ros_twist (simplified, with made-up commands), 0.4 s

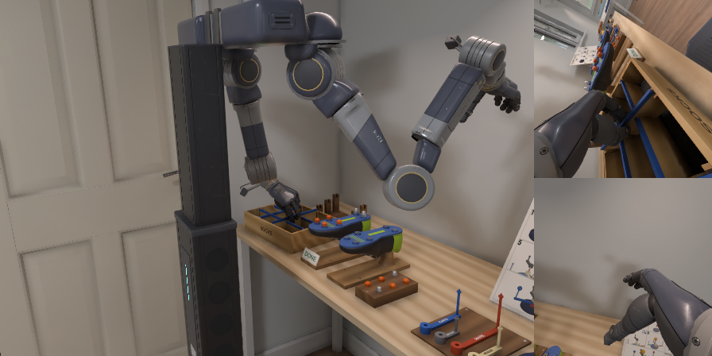R 521 -266 514, 23 54 -81, 97 -7 23, 96, tips 15 -12 123, 21 106 124, 4 106 125, -13 107 122, -28 104 102. L 329 358 77, 44 -1 -90, -14 99 -8, 0, tips 14 -38 124, 25 -52 126, 5 -53 125, -10 -43 56, -22 -42 51. Base. Camera -432 -1042 664, 41 87 -26, 90 -44 -4

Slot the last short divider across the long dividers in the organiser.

right_twist: {linear: {x: 0.000, y: 0.000, z: 0.000}, angular: {x: 0.00, y: 0.00, z: 0.00}}
right_gripper: {position: 0.096}
right_thumb: {thumb_x: 0.000, thumb_y: 0.000, thumb_z: 0.000}
right_index: {index_x: 0.000, index_y: 0.000, index_z: 0.000}
right_middle: {middle_x: 0.000, middle_y: 0.000, middle_z: 0.000}
right_ring: {ring_x: 0.000, ring_y: 0.000, ring_z: 0.000}
right_little: {little_x: 0.000, little_y: 0.000, little_z: 0.000}
left_twist: {linear: {x: -0.001, y: -0.002, z: -0.024}, angular: {x: 0.00, y: 0.00, z: 0.00}}
left_gripper: {position: 0.000}
left_thumb: {thumb_x: 0.000, thumb_y: 0.000, thumb_z: 0.000}
left_index: {index_x: 0.000, index_y: 0.000, index_z: 0.000}
left_middle: {middle_x: 0.000, middle_y: 0.000, middle_z: 0.000}
left_ring: {ring_x: 0.000, ring_y: 0.000, ring_z: 0.000}
left_little: {little_x: 0.000, little_y: 0.000, little_z: 0.000}
cmd_vel: {linear: {x: 0.000, y: 0.000}, angular: {z: 0.000}}
